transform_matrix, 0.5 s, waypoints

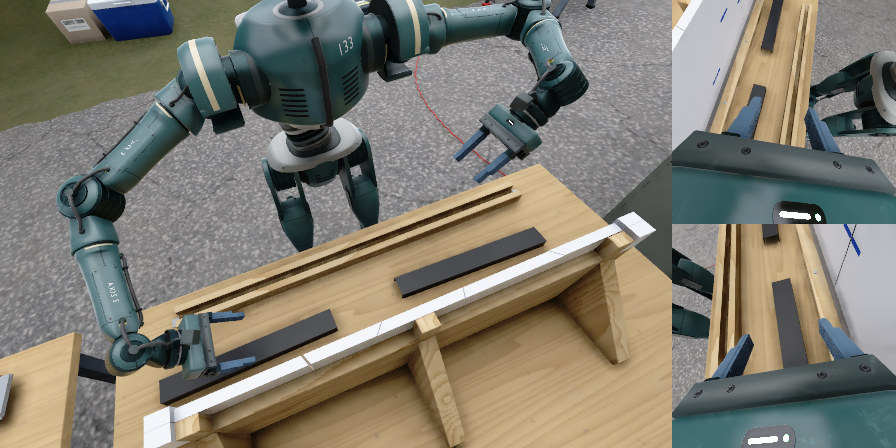R 455 -338 132, -2 76 -65, 100 2 -1, 92. L 357 241 310, 1 -74 -67, -100 0 -1, 62. Base. Camera 716 -162 803, -56 14 -82, 36 93 -8
right matrix: -0.008 1.000 -0.018 0.455 0.653 0.019 0.757 -0.338 0.757 -0.005 -0.653 0.132; gripper: 0.092
left matrix: -0.007 -1.000 0.006 0.357 -0.671 0.000 -0.742 0.241 0.741 -0.009 -0.671 0.310; gripper: 0.062
base: 0.000 0.000 0.000

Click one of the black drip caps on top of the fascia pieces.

right matrix: -0.007 1.000 -0.019 0.455 0.653 0.019 0.757 -0.355 0.758 -0.007 -0.653 0.050; gripper: 0.078
left matrix: -0.007 -1.000 0.006 0.357 -0.671 0.000 -0.741 0.240 0.741 -0.009 -0.671 0.310
